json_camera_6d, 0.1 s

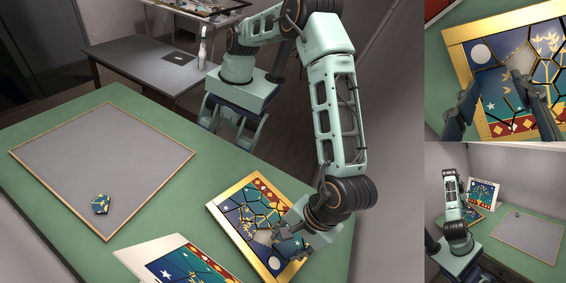R 203 283 549, -11 69 71, -63 -60 49, 54. Base. Camera 628, 11 -70 -71
{"arm": {"position": [0.203, 0.283, 0.549], "rotation": [-0.770, 0.395, -0.501, -0.629, -0.604, 0.489], "gripper": 0.054}, "base": [0.000, 0.000, 0.000]}

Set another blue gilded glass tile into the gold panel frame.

{"arm": {"position": [0.209, 0.287, 0.546], "rotation": [-0.777, 0.384, -0.499, -0.620, -0.604, 0.501], "gripper": 0.049}, "base": [0.000, 0.000, 0.000]}
